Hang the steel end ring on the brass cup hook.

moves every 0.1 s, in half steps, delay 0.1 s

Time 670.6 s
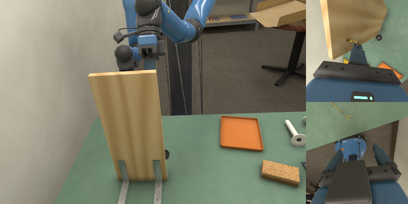C533 R459642481500600500402500521094e466609557 L490576387495582443507557582002e531566480

hold
hold
hold
hold
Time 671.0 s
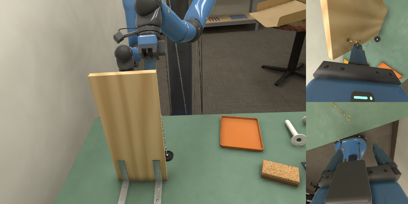C533 R459642481500600500402500521094e466609557 L490576387495582443507557582002e531566480

hold
hold
hold
hold
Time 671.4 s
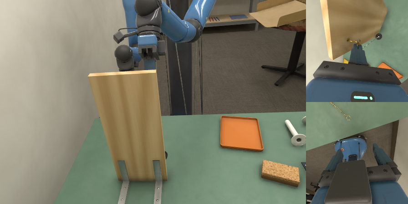C533 R459642481500600500402500521094e466609557 L490576387495582443507557582002e531566480

hold
hold
hold
hold
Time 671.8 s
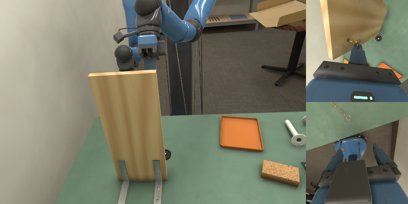C533 R459642481500600500402500521094e466609557 L490576387495582443507557582002e531566480

hold
hold
hold
hold
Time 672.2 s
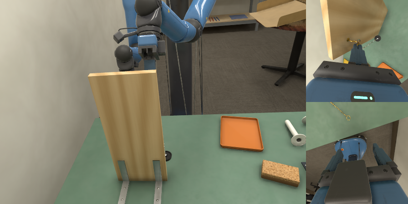C533 R459642481500600500402500521094e466609557 L490576387495582443507557582002e531566480

hold
hold
hold
hold
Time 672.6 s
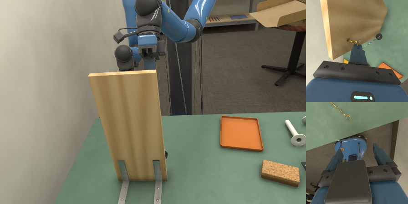C533 R459642481500600500402500521094e466609557 L490576387495582443507557582002e531566480

hold
L500498500500500500514
hold
hold
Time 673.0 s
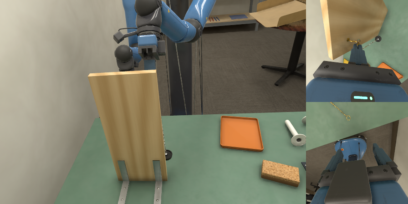C533 R459642481500600500402500521094e466609557 L490576387495582443507557582002e531566480

L501500501
hold
hold
hold
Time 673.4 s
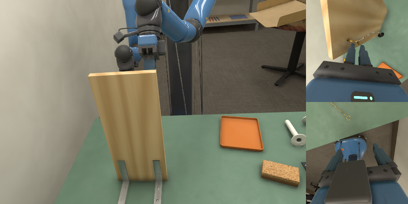C533 R459642481500600500402500521094e466609557 L490576387495582443507557582016e531566480

L501494504
L503488509
L505478520
L508466534
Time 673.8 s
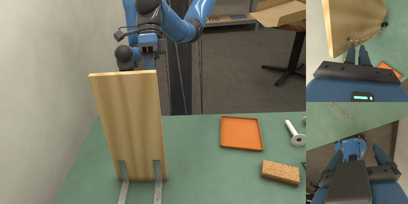C533 R459642481500600500402500521094e466609557 L491574388495582443507557582016e531566480

L509460550
L511460560
L508470559
L504480552
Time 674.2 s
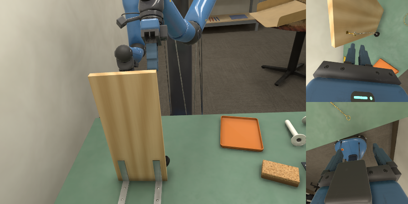C533 R459642481500600500402500521094e466609557 L493566398495582443507558581016e530570483

L502488537
L503494523
L500496511
L500498503
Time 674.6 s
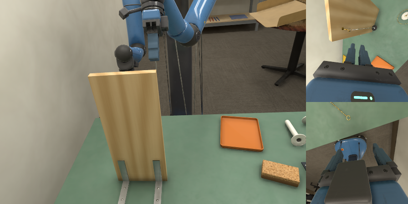C533 R459642481500600500402500521094e466609557 L494564406495582443507558581016e530572486

hold
hold
hold
hold
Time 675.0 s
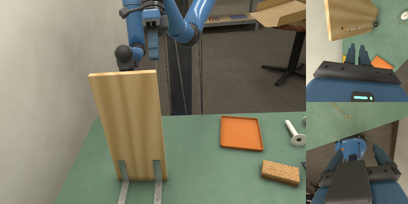C533 R459642481500600500402500521094e466609557 L494563407495582443507557582016e530572486

hold
hold
hold
hold
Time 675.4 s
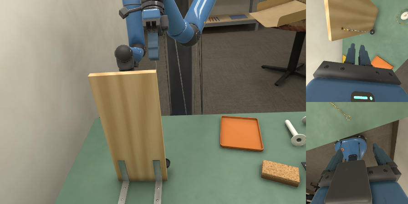C533 R459642481500600500402500521094e466609557 L494563407495582443507557582016e530572486

hold
hold
hold
hold
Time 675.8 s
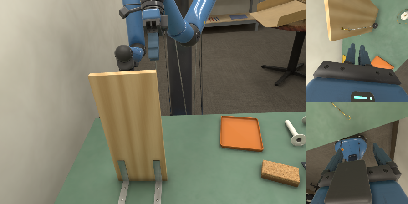C533 R459642481500600500402500521094e466609557 L494563407495582443507557582016e530572486

hold
hold
hold
hold
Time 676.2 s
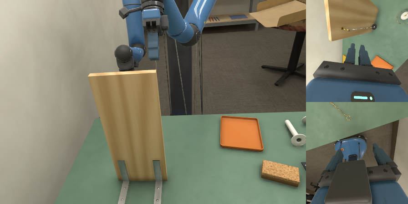C533 R459642481500600500402500521094e466609557 L494563407495582443507557582016e530572486

hold
hold
hold
hold
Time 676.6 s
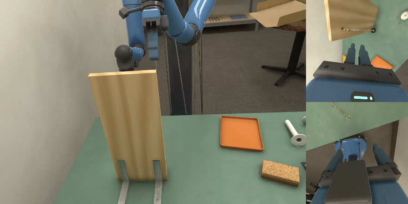C533 R459642481500600500402500521094e466609557 L494563407495582443507557582016e530572486

hold
hold
hold
hold
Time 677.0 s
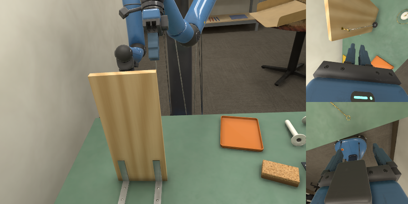C533 R459642481500600500402500521094e466609557 L494563407495582443507557582016e530572486

hold
hold
hold
hold
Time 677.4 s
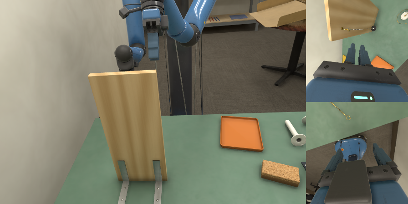C533 R459642481500600500402500521094e466609557 L494563407495582443507557582016e530572486

hold
hold
hold
hold
